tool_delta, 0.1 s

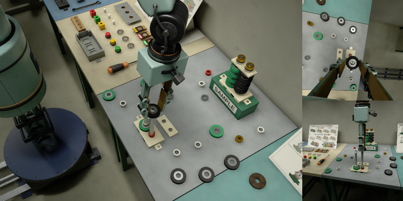R 10 770 539, -11 99 -6, -87 -13 -48, 54. Camera 970, 0 81 59, 100 0 0

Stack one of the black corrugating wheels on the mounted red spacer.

R500499504500500500492
